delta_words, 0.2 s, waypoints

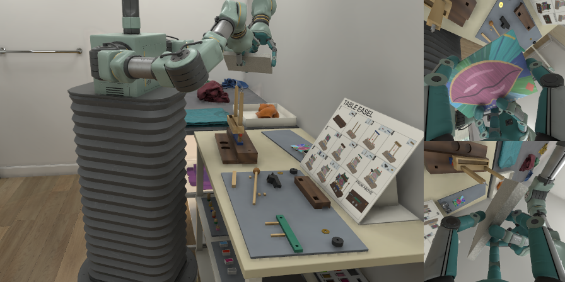R 119 138 1331, 23 58 78, 18 -82 55, 37, tips 0 -27 147, 23 13 146, -23 13 146. L 162 161 1359, -16 82 -55, 96 1 -28, 131, tips 0 68 149, 66 -37 148, -66 -37 147. Base. Camera 571, 1 33 94, 100 -2 0

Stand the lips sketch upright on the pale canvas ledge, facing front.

R right 0 close 4t500504500i497498500m503498500 L right 0 close 15t500486501i437516495m562516497 B500500500
